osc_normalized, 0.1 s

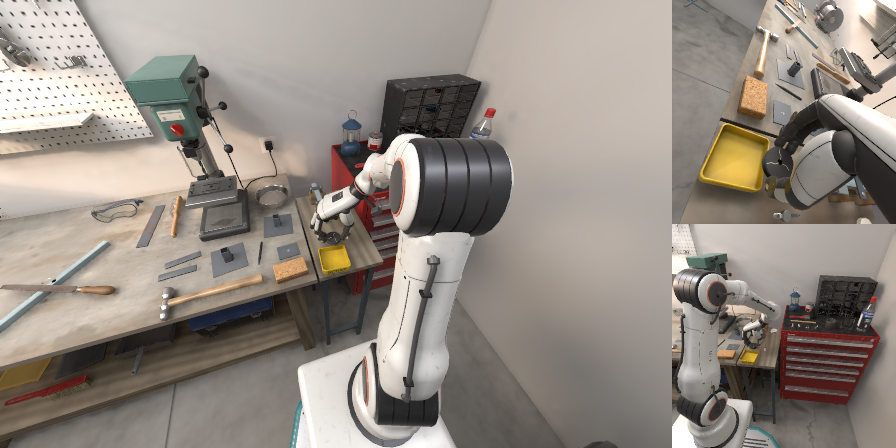R 532 -22 77, 0 0 -100, 31 95 0, 48, tips 22 31 177, 34 100 178, 9 100 178, -14 60 80, -31 60 73. Base. Head -18 45. Camera 18 131 684, 67 -21 -71, -30 -95 0

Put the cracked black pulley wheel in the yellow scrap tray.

[-0.050, 0.009, -0.003, -0.001, -0.005, -0.108, 0.51, 0.000, 0.000, 0.000, 0.000, 0.000, 0.000, 0.000, 0.000, 0.000, 0.000, 0.000, 0.000, 0.000, 0.000, 0.000, 0.000, 0.000, 0.000, 0.000, 0.000]
